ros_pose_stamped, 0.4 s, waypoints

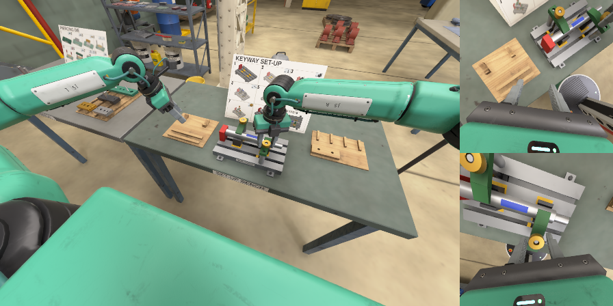R 554 49 117, 0 0 -100, 46 -89 0, 42. L 509 375 191, 30 -30 -90, -71 -71 0, 55. Base. Camera 126 30 560, 59 23 -78, 36 -93 0
right_pose: {position: {x: 0.5545, y: 0.0485, z: 0.1166}, orientation: {x: 0.972, y: 0.237, z: 0.000, w: 0.002}}
right_gripper: {position: 0.0415}
left_pose: {position: {x: 0.5087, y: 0.3749, z: 0.1909}, orientation: {x: 0.902, y: -0.373, z: 0.203, w: 0.082}}
left_gripper: {position: 0.0548}
base: {forward: 0.0000, left: 0.0000, turn_left: 0.000}

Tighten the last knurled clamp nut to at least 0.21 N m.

right_pose: {position: {x: 0.5546, y: 0.0479, z: 0.1163}, orientation: {x: 0.776, y: 0.631, z: 0.000, w: 0.002}}
left_pose: {position: {x: 0.5088, y: 0.3747, z: 0.1908}, orientation: {x: 0.902, y: -0.373, z: 0.203, w: 0.082}}
